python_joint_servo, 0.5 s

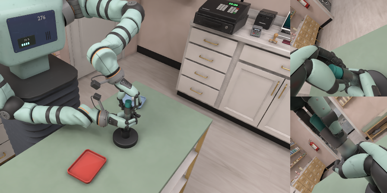R joints 21 -7 -22 82 -162 12 -113, 546 87 103, 35 94 0, 94 -35 0, 0, tips 19 52 93, 17 35 60, 4 33 58. L joints 97 31 -87 89 97 -108 145, 533 37 160, -1 -1 -100, -87 -50 2, 20, tips 13 -22 104, 21 -54 105, 5 -55 105. Torso joints 311. Base. Camera 887 -429 664, -42 68 -61, 80 59 10
right.servo_j([0.372, -0.121, -0.382, 1.429, -2.828, 0.209, -1.968])
right.gripper.move(0.000)
right.move_thumb(0.019, 0.052, 0.093)
right.move_index(0.017, 0.035, 0.060)
right.move_middle(0.004, 0.033, 0.058)
left.servo_j([1.689, 0.544, -1.518, 1.562, 1.694, -1.882, 2.539])
left.gripper.move(0.020)
left.move_thumb(0.013, -0.022, 0.104)
left.move_index(0.021, -0.054, 0.105)
left.move_middle(0.005, -0.055, 0.105)
torso.move(0.311)
base.move(0.000, 0.000, 0.000)

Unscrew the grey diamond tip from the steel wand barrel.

right.servo_j([0.381, -0.106, -0.393, 1.422, -2.837, 0.203, -1.937])
right.move_thumb(0.020, 0.061, 0.086)
right.move_index(0.017, 0.035, 0.050)
right.move_middle(0.004, 0.037, 0.054)
left.servo_j([1.995, 0.235, -2.009, 1.111, 2.419, -1.896, 3.012])
left.gripper.move(0.005)
left.move_thumb(0.015, -0.040, 0.099)
left.move_index(0.019, -0.044, 0.102)
left.move_middle(0.004, -0.045, 0.101)
torso.move(0.312)
